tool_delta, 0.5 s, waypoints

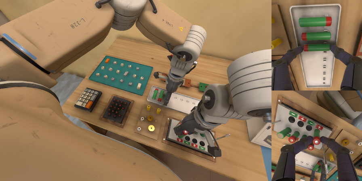R 180 435 111, 1 100 1, -100 1 -8, 14, tips 0 -16 146, 0 15 147. L 156 496 302, 0 100 0, 36 0 93, 64, tips 0 40 146, 0 -40 146. Base. Head 35 56. Camera 522, 0 83 56, 100 0 0

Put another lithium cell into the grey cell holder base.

R500500518499501500486t500504498i500495498 L500500502500500500483t500495500i500508500 B500500500
